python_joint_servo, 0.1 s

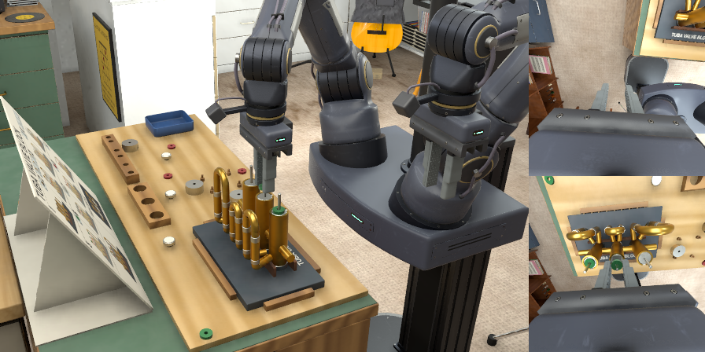R joints -43 46 4 75 -18 74 53, 423 116 1032, 0 0 -100, 0 -100 0, 20. L joints -11 -18 -20 106 -26 88 -8, 266 377 1124, 0 0 -100, 0 -100 0, 30. Torso joints 513. Base. Camera 856 996 1583, -39 -79 -48, -90 44 1
right.servo_j([-0.742, 0.811, 0.077, 1.303, -0.309, 1.299, 0.926])
right.gripper.move(0.020)
left.servo_j([-0.187, -0.316, -0.352, 1.852, -0.453, 1.537, -0.148])
left.gripper.move(0.030)
torso.move(0.513)
base.move(0.000, 0.000, 0.000)

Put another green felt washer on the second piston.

right.servo_j([-0.741, 0.817, 0.076, 1.311, -0.310, 1.285, 0.928])
right.gripper.move(0.016)
